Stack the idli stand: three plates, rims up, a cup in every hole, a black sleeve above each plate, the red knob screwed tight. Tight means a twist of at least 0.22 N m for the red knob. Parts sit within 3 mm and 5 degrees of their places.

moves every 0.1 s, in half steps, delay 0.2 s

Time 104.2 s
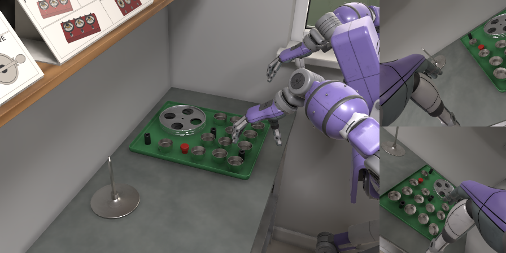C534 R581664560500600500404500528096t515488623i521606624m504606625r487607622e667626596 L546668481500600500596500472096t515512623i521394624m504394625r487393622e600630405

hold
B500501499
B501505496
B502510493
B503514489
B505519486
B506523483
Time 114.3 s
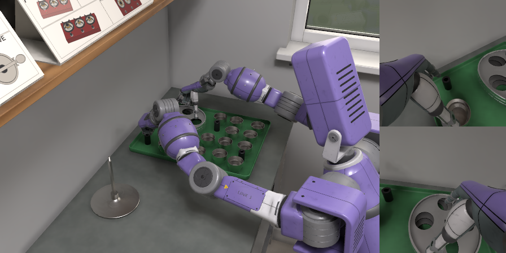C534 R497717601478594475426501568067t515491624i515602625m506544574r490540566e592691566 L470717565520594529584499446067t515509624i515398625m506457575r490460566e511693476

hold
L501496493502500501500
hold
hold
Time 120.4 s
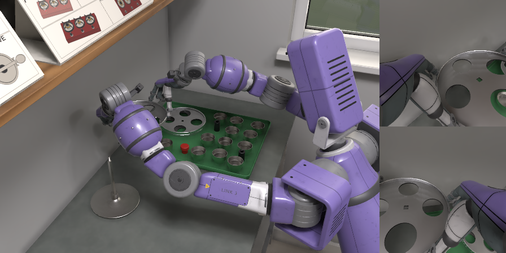C534 R471686550473594480442501582073t513487622i515606623m506544574r490540566e569666541 L441686523523594524574499433073t515513622i515393623m506457575r490460566e492680451

Rt505505501 Lt505495501 B489525499
B487529498
B486532498
Li506515505 B485534498
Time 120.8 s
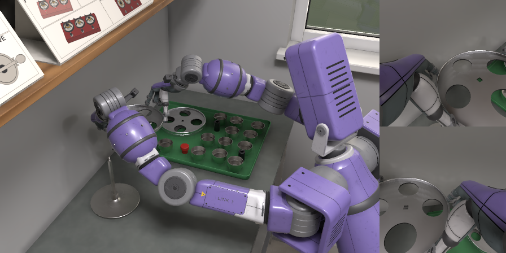C534 R467686541473594480443501582073t513487622i515606623m506544574r490540566e566666530 L437686514523594524574499432073t515513622i515393623m506457575r490460566e488680441

Lt505496501 B484535498
B484537497
B484536498
L510498510501506498500t505495500 B485535498
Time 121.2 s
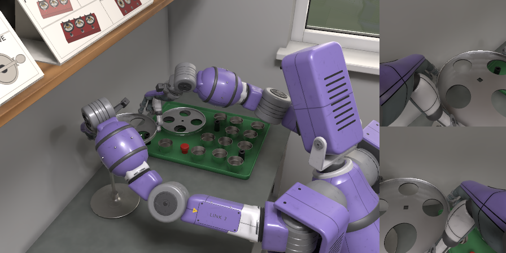C534 R462686526473594480443501582073t513487621i515606623m506544574r490540566e560666515 L432686500523594524573499432073t515513622i515394624m506457575r490460566e483680426

Lt504495500 B485534498
Ri506486504 Lt505495500 B486531498
Rt506505501 L511498509t501495501 B488527498
Lt499495501i505513504 B490524498
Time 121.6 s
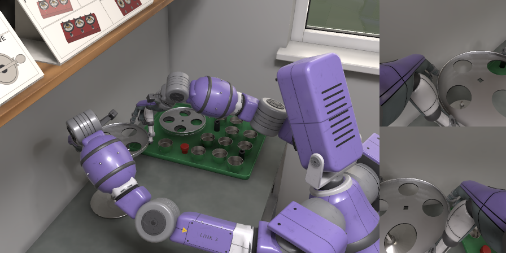C534 R457686512473594480444501583073t513487621i515606623m506544574r490540566e555666500 L427686485524594524573499431072t515513622i515395624m506457575r490460566e477680412

Lt503495502 B492520499
Lt500494501 B494514499
Lt506495501i506511503 B496508500
Li506510503
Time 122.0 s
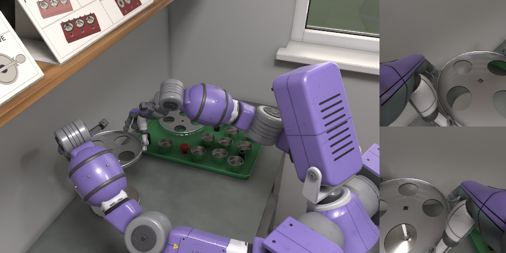C534 R454686502473594480444501583073t512487621i515606624m506544574r490540566e552666491 L423686476524594524573499431072t513514621i515397624m506457575r490460566e473680404

Rt507505501 Lt502495502i507509503
Lt505494503
Lt505494502i507507502
Rt508505502 Lt503494502i507506502
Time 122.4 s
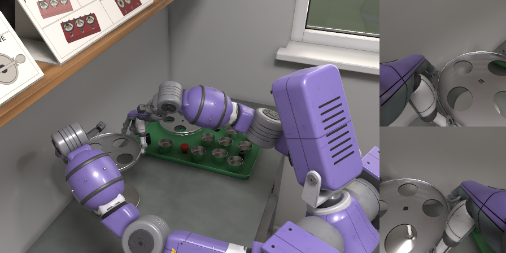C534 R454686502473594480444502583073t512487621i515605624m506544574r490540566e552666491 L423686475524594524573499431072t513514621i515398625m506457575r490460566e473680403

Ri505486504 Lt505494502i507505502
Li507504502
Lt504494502
Rt508507502 Lt503494502i507503501
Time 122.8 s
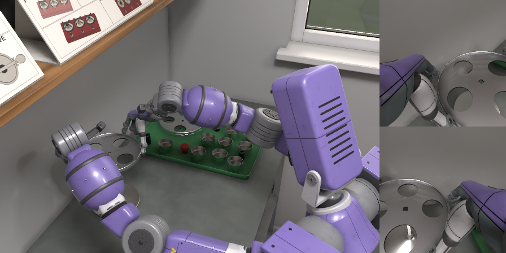C534 R453686502473594480444501583074t512485621i515604624m506544574r490540566e552666491 L423686475524594524572499431072t513514621i515398625m506457575r490460566e473680403

Lt505495502
Lt501495501i507504501
Lt506496501
Rt508505501 Li508503501
Lt506496501
Lt501495502i508502501
Lt504495502
Lt506496502
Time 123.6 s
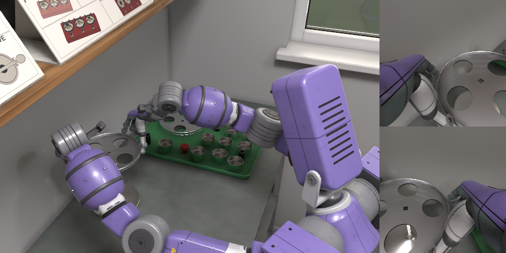C534 R453686502473594480444501583073t512486621i515605624m506544574r490540566e552666491 L423686475524594524573498431072t513513622i515396624m506457575r490460566e473680403

Lt506496501
Lt503496501i507501500
Lt505496501
Lt504496501i507500500
R493504487499498502500 L510502513502506501500t505496502i507500500
R491508488 L509504515502508501500t504496502i507499500
R491508488498500503500e504498501 L506506515500510503500t506496501
R491508488e504498501 L507506513t504496501i507499499
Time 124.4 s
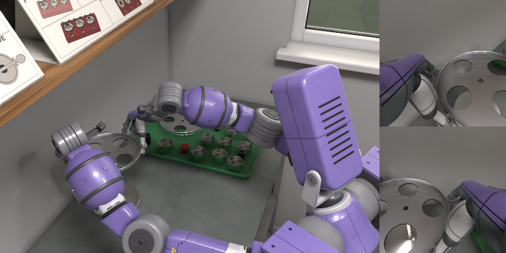C534 R453687502472594481445501583073t513486621i515605624m506544574r490540566e552667491 L422687475524594523572499431072t512512622i516395624m506457575r490460566e474680403

R494508488e500498500 L510506513502508501500t506497501
R493510487e501500498 L511508511t505497501i507499500
R493510487e501496498 L511510511t506497501
R494510488499496502500 L510508510t504497501i507499500
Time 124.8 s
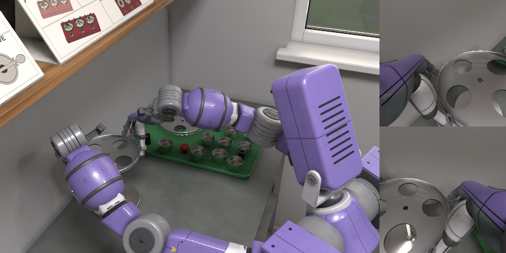C534 R453689502471594481446501584073t513486621i515605624m506544574r490540566e553666492 L422689476524594522571499429072t513512622i516393623m506457575r490460566e474681404

R494508488 L511508509t506497501
R493508487 L511508509t505497501
R493510487e501496498 L510508510t501496501
R494510488e498494499 L510508510t504497501
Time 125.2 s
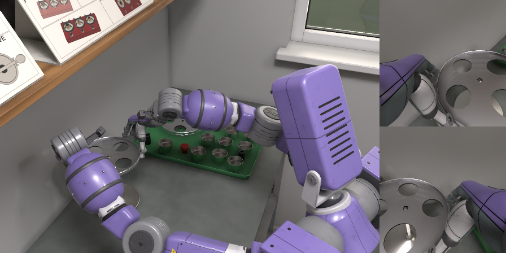C534 R453691502471594481446501584073t513486621i515605624m506544574r490540566e554667494 L422691476524594523570499429072t513511622i516392623m506457575r490460566e473683403

R494508488e497496498 L513510510t506497501
R493510487 L511512509t506497501
R493508487 L511508509t502497501
R494510488 L510508510t506497501
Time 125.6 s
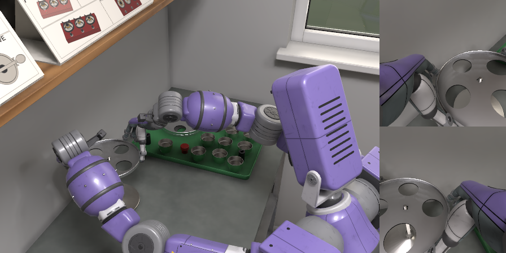C534 R453693502471594481446501584073t514487621i515605624m506544574r490540566e554666494 L422693476524594523571499429072t513511622i516392623m506457575r490460566e473684403

Lt501496501i506501500
Lt506497501
Lt502496501
Lt506496502
